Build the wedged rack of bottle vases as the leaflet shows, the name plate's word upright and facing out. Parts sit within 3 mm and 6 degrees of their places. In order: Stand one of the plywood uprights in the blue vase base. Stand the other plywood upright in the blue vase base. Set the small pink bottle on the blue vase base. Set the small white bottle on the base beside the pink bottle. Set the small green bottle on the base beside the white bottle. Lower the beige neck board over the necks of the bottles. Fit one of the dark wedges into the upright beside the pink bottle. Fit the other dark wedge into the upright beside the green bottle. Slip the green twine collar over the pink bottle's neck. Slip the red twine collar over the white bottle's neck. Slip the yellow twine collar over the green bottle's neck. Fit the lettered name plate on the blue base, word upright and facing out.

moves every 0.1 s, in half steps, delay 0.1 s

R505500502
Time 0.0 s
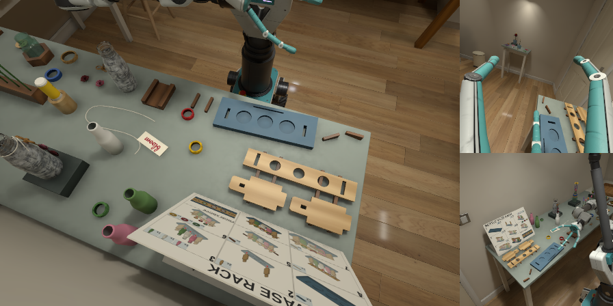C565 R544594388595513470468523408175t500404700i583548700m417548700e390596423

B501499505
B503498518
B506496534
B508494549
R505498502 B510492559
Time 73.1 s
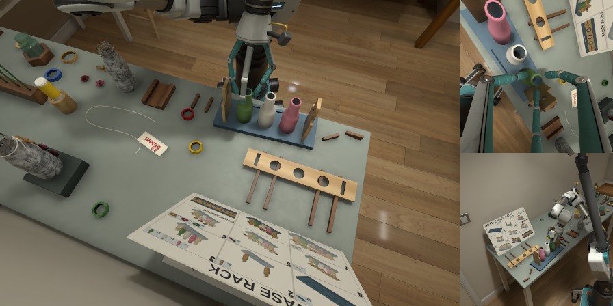C565 R507631357489593464405479475043t500472699i524514699m476514699e427566374

hold
R504496502t500502500i498499500m502498500
R506496502t500508498i491495498m509494498
R508496501t500504500i496498500m504498500
R510496501t500509498i490494497m510494497e502496502
Rt500510498i489493497m511494497
Rt500503500i497498500m502499500
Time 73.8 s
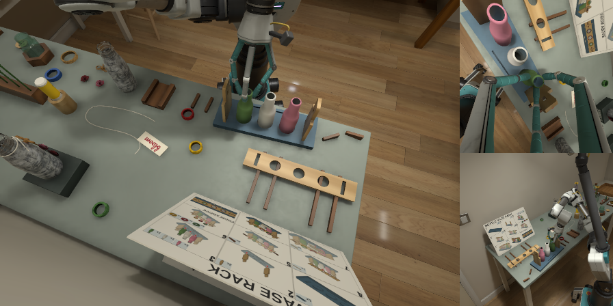C565 R508631356489593464405479475026t500479698i516510698m484509698e428565374

Rt500501500i499499500
Rt500503499i497497499m503499499
Rt500509497i490493496m510494496
Rt500515495i482488493m517490493
Rt500517495i480487492m519489493
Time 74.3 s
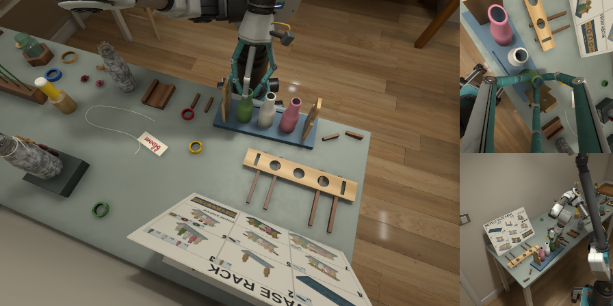C565 R508631356489593464405479475025t500480698i516510698m485509698e428564374

Rt500517495m519489493
Ri481487492
Rt500516495i482487492
Rm518489493
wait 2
R500488504498500500500
R498480506496500496500
R495476510491500493500
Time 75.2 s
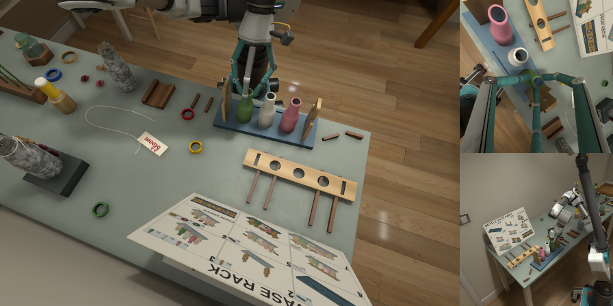C565 R508630356489593464405479475024t500480698i515510698m485509698e428564374

R491480513491500491500
hold
R498494506496500498500t500518494i480485491m520487492
R502496504498500500500t500520493i478484489m523485490
Rt500521493i476483489m524485490
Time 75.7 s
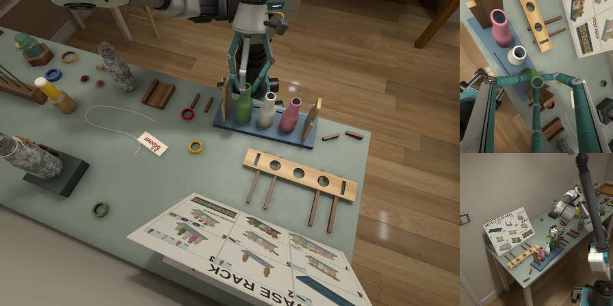C565 R507628358494591459404483476024t500480698i515509698m485509698e424564377

hold
hold
hold
R500498500506500498500i478483490m523485490
R500498498512500497500
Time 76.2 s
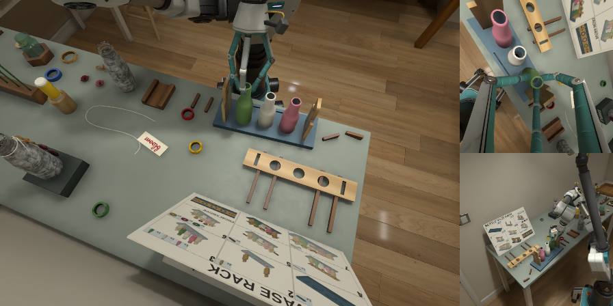C565 R507627358494591459404483476023t500480698i515509698m485509698e424565377

R498500496516500497500
R500506496516500497500
R500514498512500497500
R500520500
R502516502t500520493i478484490m522485490
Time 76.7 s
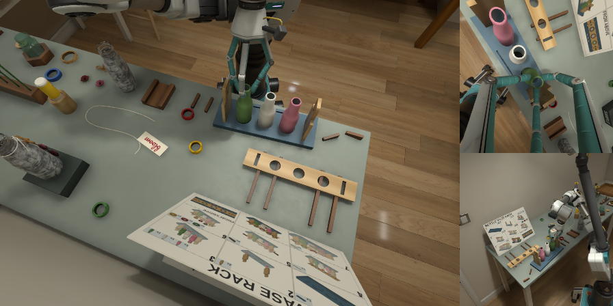C565 R507630357496595469404488475023t500480698i515509698m485508698e422569375

hold
hold
hold
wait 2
Rt500521493i477483490m522484490
hold
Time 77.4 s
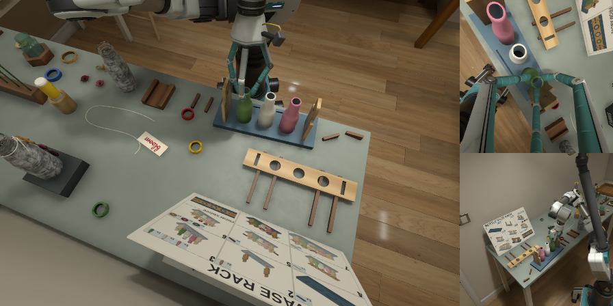C565 R507631357496595469404488475023t500480698i515509698m485508698e422569375

hold
Rt500511497i489491496m512492496
Rt500501500i500500501m501500500
Rt500499500i501500500m499501500
Rt500499500i501501500
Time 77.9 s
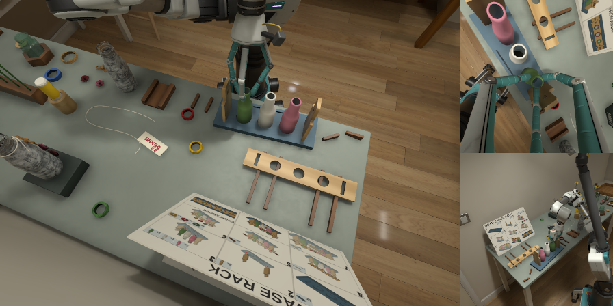C565 R507631357496595469404488475027t500478699i517510699m484509698e422569375

Rt500498499i501501499m499500499
Rt500498500i502501500m498501500
Rt500495500i505503500m494503500
Rt500496501i506503501m494504501
Rt500497501m495503501
Ri503501501
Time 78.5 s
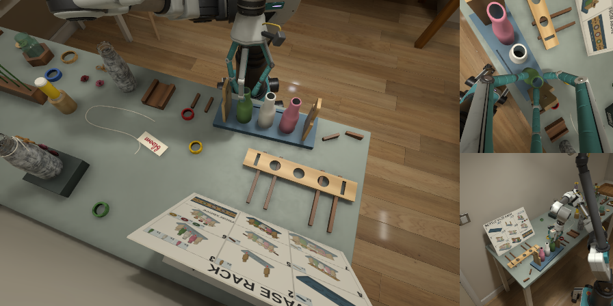C565 R507631357496595469404488475040t500473699i522513699m478513698e422569375

Rm499501501
Rm499501501
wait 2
R503470510
R507442515t500497500i503502500m498501500e499480514
R522416498504500500500t500491500i507505500m493504500e519468511
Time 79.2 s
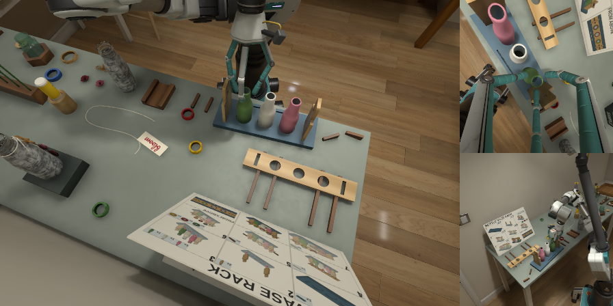C565 R507627358496595470404488474045t500471699i525514700m475515700e422568376

R538410473508502499500t500487500i512507500m489507500
R557432437512504499500t500484500i514508500m486508500
R572460414512504497500t500484500i515508500m485508500
R579484404512504497500t500489500
R580496399512504497500e578510450
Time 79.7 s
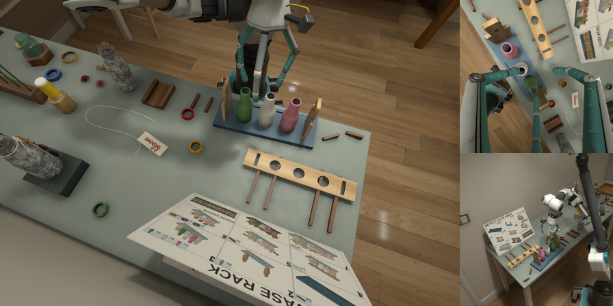C565 R519615346497597478403491476091t500448699i545526700m455526700e435563370

R581510401512506497500e581514452
R579526404512506497500e581522452
R575546410512506497500
R568566417512504497500
R559584427512504497500
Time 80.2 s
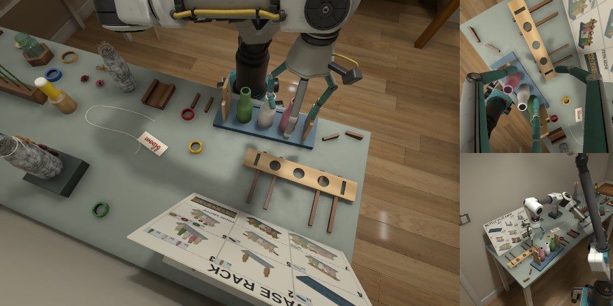C565 R535622326498599489402495479093t500447699i546526700m454526700e454568359

R549596438512504497500
R544604446512504497500
R538604453510504497500
R533590461508504497500
R526568470506504498500e529542480
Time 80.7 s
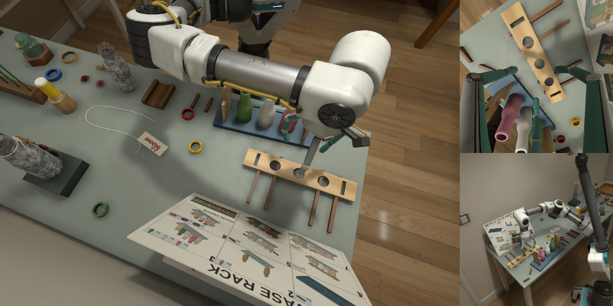C565 R545644314499600498402499482093t500447699i546526700m454526700e464582351

R515540483
hold
hold
hold
hold
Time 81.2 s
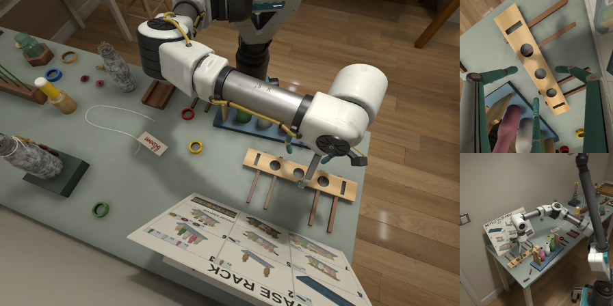C565 R547649311500600500401500483093t500447699i546526700m454526700e466584349

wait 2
R500520504
R498540504
R498556502
R500554502
R500536502
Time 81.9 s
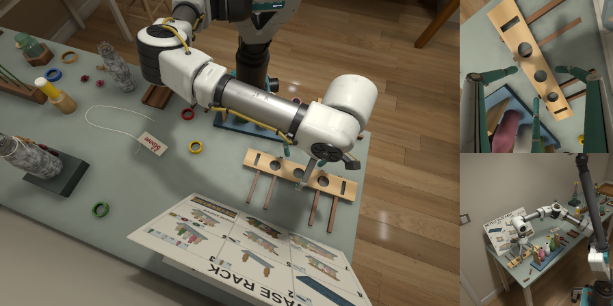C565 R546658311500600500401500483093t500447699i546526700m454526700e465588348

hold
hold
Rt500503500i498499500m502499500
Rt500502500i497499500m503499500
Rt500506499i492496499m508496499
Rt500503500i497499500m503499500
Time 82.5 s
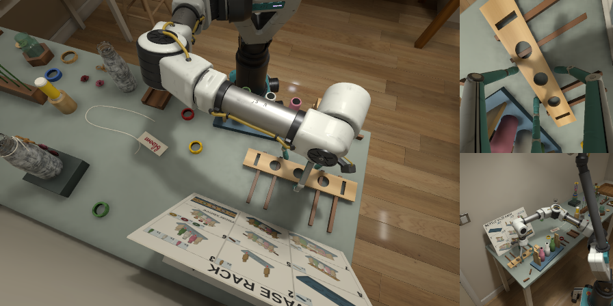C565 R546660311500600500401500483086t500450699i542525699m458524699e464589348

Rt500505500i495497500m505497500
Rt500499500i502501500m498501500
Rt500502500i498499500m502499500
Rt500504500i495497500m505497500
Rt500507499i492495499m509495499
Rt500505500i493496499
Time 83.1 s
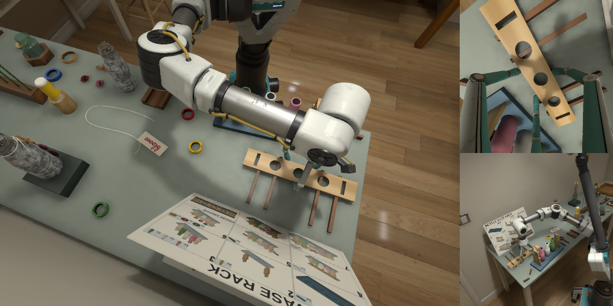C565 R546660311500600500401500483074t500457699i538522699m463520699e464589348

Rt500499501i501500500m502500500
Rm505499500
hold
Rm500501500
Rt500505499i494497499m505498499
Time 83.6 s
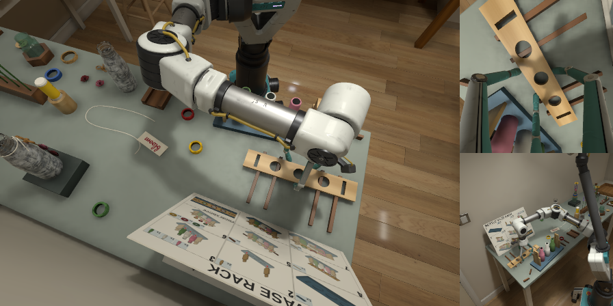C565 R546660311500600500401500483074t500456700i540523699m465519699e464589348

Rt500507499i491496499m507497499
Rt500506499i491496499
Rm506498499
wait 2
R502470504
R499442508
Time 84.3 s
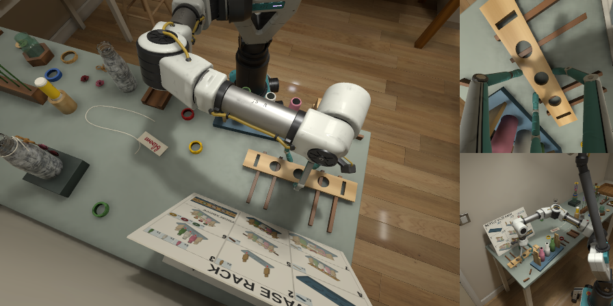C565 R546659311500600500401500483068t500460699i539523699m468517699e464589348

R491416519
R480410532500498500500
R475408540
R471410544500496502500e472458522
R471412546e474456524
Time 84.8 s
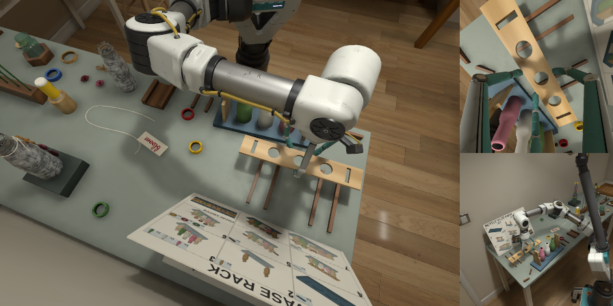C565 R542641317500600500402500482068t500460699i539523699m468517699e460580352

R471412546500496502500
R469412546
R468414549500496500500
R462428557
R455446568
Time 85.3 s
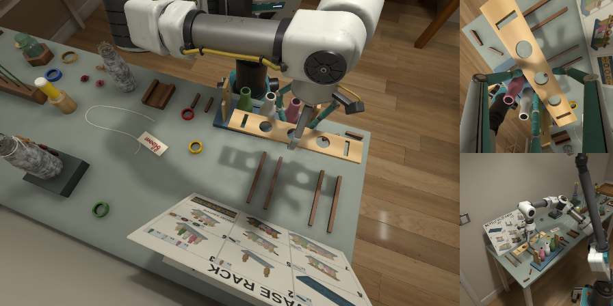C565 R535623328500600499402500479068t500460699i539523699m468516699e453571358

R448468576500498502500
R446484580500496502500e434494527
R450494574
R459498561
R475498540
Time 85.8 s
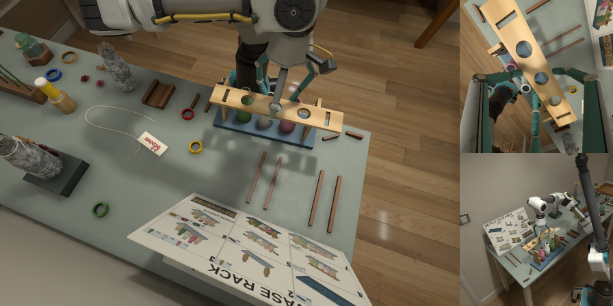C565 R523619343500600498403499477068t500460699i539523699m468516699e440569364

hold
hold
hold
hold
hold
hold
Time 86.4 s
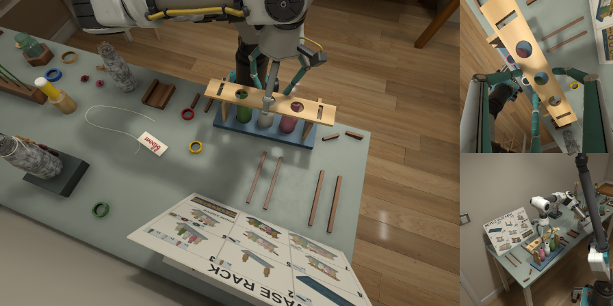C565 R522619345499600499403499477068t500460699i539523699m468516699e438569364

R510504527500498500500
R516508551
R519514563498496500500
R516514555m506500500
R511510535
hold
